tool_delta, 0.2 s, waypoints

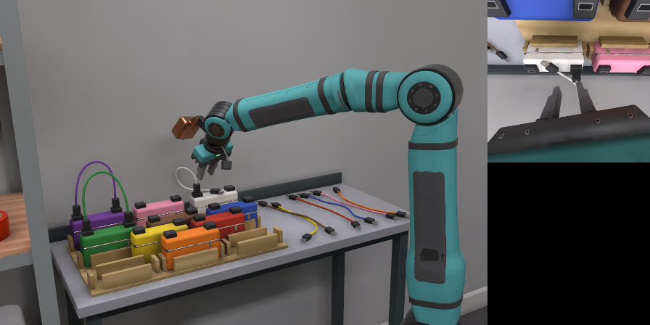R -128 473 1583, -28 81 52, -77 14 -62, 30. Base. Camera 645, -1 27 96, 100 3 0

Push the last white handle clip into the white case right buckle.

R494485510485535466500 B500500500
